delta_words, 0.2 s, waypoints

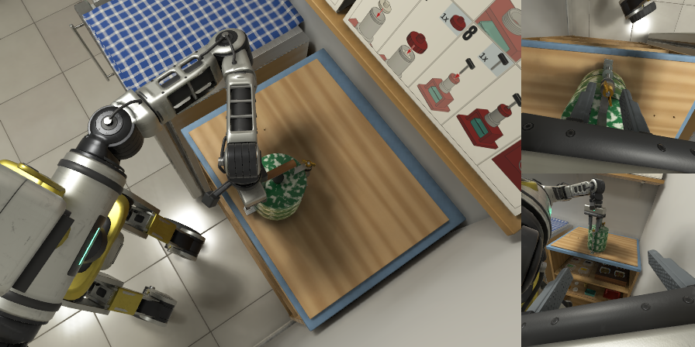R -361 742 -168, 72 14 68, 68 -37 -63, 110. L -35 874 249, 0 100 0, -43 0 90, 36. Base. Camera 1055, 0 95 32, 100 0 0

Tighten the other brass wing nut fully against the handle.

R right 0 L up 5 ccw 3 B500500500
